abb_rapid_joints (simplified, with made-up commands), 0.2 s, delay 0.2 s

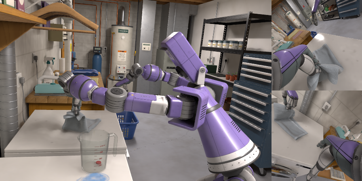R joints 129 30 -81 84 -101 68 -156, 630 -40 143, 0 0 -100, 84 54 0, 96, tips 15 -12 123, 21 103 125, 3 107 125, -13 107 122. L joints 125 43 -75 40 112 -86 -65, 645 328 118, 0 0 -100, -44 90 0, 2, tips 15 -33 125, 21 -51 126, 4 -50 126, -13 -48 121. Torso joints 329. Camera -287 1170 529, 54 -82 -21, -83 -56 7
T_ROB_R: MoveAbsJ [128.7,29.9,-81.4,84.4,-100.7,67.7,-156.0], v10, fine, tool0;
T_ROB_R: g_MoveTo 96.0;
T_ROB_R: Set_thumb [15.2,-12.0,123.1];
T_ROB_R: Set_index [20.7,103.1,125.1];
T_ROB_R: Set_middle [3.5,106.5,125.4];
T_ROB_R: Set_ring [-12.6,107.0,121.8];
T_ROB_L: MoveAbsJ [125.1,42.7,-75.3,40.4,112.3,-86.0,-64.9], v10, fine, tool0;
T_ROB_L: g_MoveTo 2.2;
T_ROB_L: Set_thumb [15.2,-32.9,125.1];
T_ROB_L: Set_index [21.3,-50.7,125.8];
T_ROB_L: Set_middle [4.4,-49.6,125.6];
T_ROB_L: Set_ring [-13.0,-47.6,121.2];
Set_torso [329.5];

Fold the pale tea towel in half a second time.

T_ROB_R: MoveAbsJ [128.8,29.9,-81.3,84.4,-100.7,67.8,-156.1], v10, fine, tool0;
T_ROB_R: Set_thumb [15.2,-11.8,123.0];
T_ROB_R: Set_index [20.8,105.8,124.0];
T_ROB_R: Set_middle [3.5,106.7,125.3];
T_ROB_R: Set_ring [-12.5,106.4,121.8];
T_ROB_L: MoveAbsJ [122.3,36.8,-79.5,43.2,113.8,-76.7,-60.0], v300, fine, tool0;
T_ROB_L: g_MoveTo 0.0;
T_ROB_L: Set_thumb [20.4,-75.1,103.3];
T_ROB_L: Set_index [18.1,-26.0,113.4];
T_ROB_L: Set_middle [4.8,-37.7,118.9];
T_ROB_L: Set_ring [-12.9,-48.3,121.6];
